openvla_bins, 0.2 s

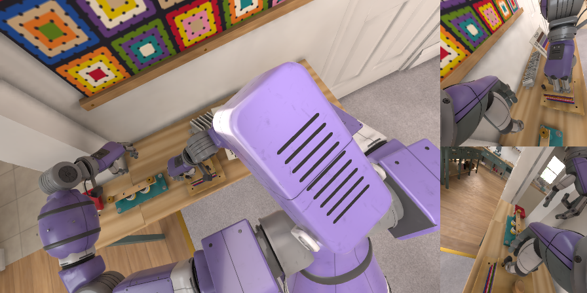R -120 102 817, 15 36 92, -98 18 9, 21, tips 15 29 125, 24 64 126, 7 64 125, -10 40 66. L -297 53 756, 16 33 93, -37 89 -26, 39, tips 15 -19 125, 23 -74 125, 6 -74 125, -10 -40 66. Base. Camera 926, -16 -33 -93

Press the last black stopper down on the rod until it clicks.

127 127 125 132 129 127 55 128 128 128 128 128 128 128 128 128 128 128 128 128 128 128 128 128 128 104 128 128 128 128 128 128 128 128 128 128 128 128 128 128 128
